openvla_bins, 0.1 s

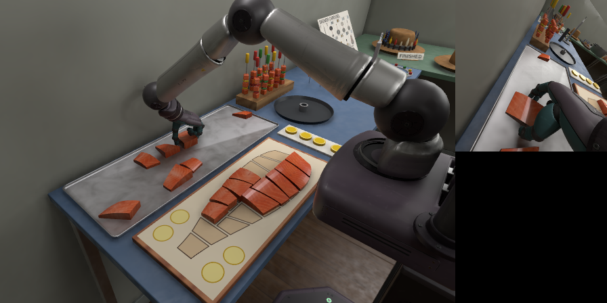R -144 -49 1023, -10 76 64, 75 -36 55, 64, tips 15 7 124, 24 86 125, 6 86 125, -10 40 66, -21 39 59. Base. Camera 571, 2 -82 -57

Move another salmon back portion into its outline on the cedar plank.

128 128 128 128 128 128 148 128 126 128 128 131 128 128 131 128 128 128 128 128 128 127 128 128 128
